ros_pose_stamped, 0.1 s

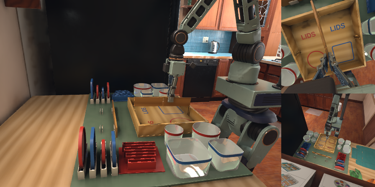R 406 2 113, 4 -1 -100, 0 -100 1, 5. Base. Camera 718 786 408, -20 -93 -32, -98 19 4
pose: {position: {x: 0.4057, y: 0.0021, z: 0.1130}, orientation: {x: 1.000, y: -0.001, z: 0.020, w: 0.006}}
gripper: {position: 0.0050}
base: {forward: 0.0000, left: 0.0000, turn_left: 0.000}

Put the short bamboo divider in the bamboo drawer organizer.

pose: {position: {x: 0.4048, y: 0.0023, z: 0.1068}, orientation: {x: 1.000, y: -0.001, z: 0.020, w: 0.007}}
gripper: {position: 0.0000}
